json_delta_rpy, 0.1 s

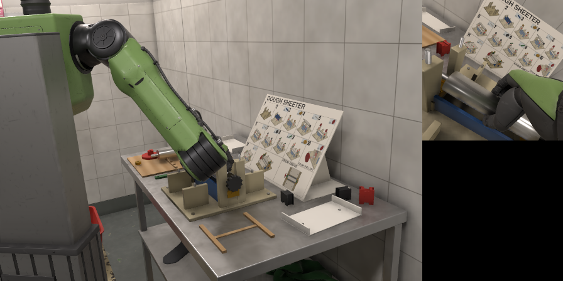R 339 -346 84, 6 5 -100, 57 -82 0, 34, tips 16 23 124, 21 72 125, 4 72 126, -12 73 121. Base. Camera -816 -555 533, 94 17 -28, 16 -98 -6

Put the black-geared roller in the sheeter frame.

{"arm": {"grip": 0.36, "thumb": {"thumb_x": -0.5, "thumb_y": -7.2, "thumb_z": 1.1}, "index": {"index_x": 0.3, "index_y": 4.8, "index_z": 0.7}, "middle": {"middle_x": -0.1, "middle_y": 3.2, "middle_z": 0.6}, "ring": {"ring_x": -0.1, "ring_y": 1.6, "ring_z": 0.2}}}
